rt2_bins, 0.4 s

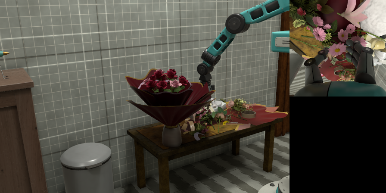R 550 194 112, 8 -9 -99, 96 -27 10, 41, tips 0 -28 122, 19 26 123, 0 28 123, -19 26 123. Camera -714 1235 604, 86 -43 -25, -46 -89 -6

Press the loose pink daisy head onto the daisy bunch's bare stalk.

0 123 125 135 128 128 128 162 128 128 128 128 128 128 128 128 128 128 128 128
